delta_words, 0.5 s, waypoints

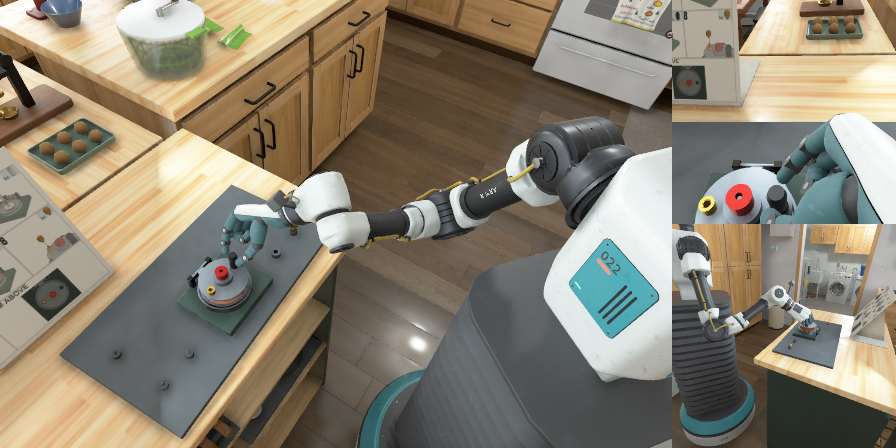R -154 695 485, -43 77 -48, -74 0 67, 13, tips 15 27 124, 15 67 125, 7 44 69, -10 41 60, -22 40 55. Camera 798, 4 77 63, 100 -6 0

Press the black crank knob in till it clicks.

R up 20 away 1 tipaway 5 tipright 5 close 6t500503500i501495500m499500505r500499505l501500505
